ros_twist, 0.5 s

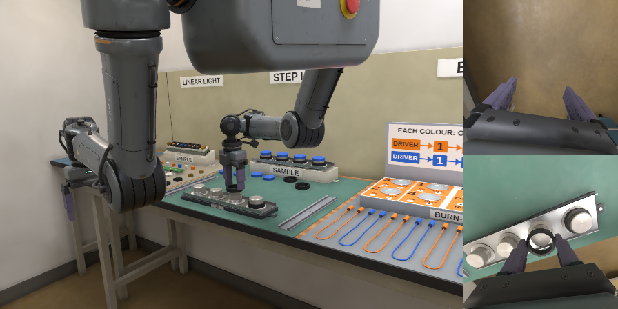R 509 -286 83, 0 0 -100, -100 1 0, 56. L 500 199 132, 0 0 -100, 0 100 0, 94. Base. Camera -436 466 450, 77 -61 -21, -63 -77 -6

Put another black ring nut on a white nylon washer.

right_twist: {linear: {x: 0.001, y: -0.001, z: -0.009}, angular: {x: 0.00, y: 0.00, z: 0.00}}
right_gripper: {position: 0.051}
left_twist: {linear: {x: 0.000, y: 0.000, z: 0.000}, angular: {x: 0.00, y: 0.00, z: 0.00}}
left_gripper: {position: 0.094}
cmd_vel: {linear: {x: 0.000, y: 0.000}, angular: {z: 0.000}}
